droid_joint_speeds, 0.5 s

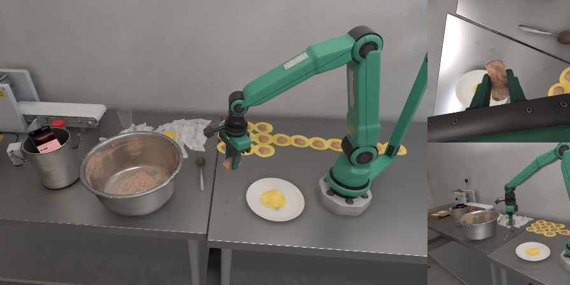R joints -51 9 114 54 151, 251 306 168, 3 4 -100, 98 -18 3, 27. Camera -291 827 822, 61 -50 -61, -64 -77 -1

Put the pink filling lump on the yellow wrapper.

[-0.07, -0.17, 0.71, -0.49, -0.25, 0.76]
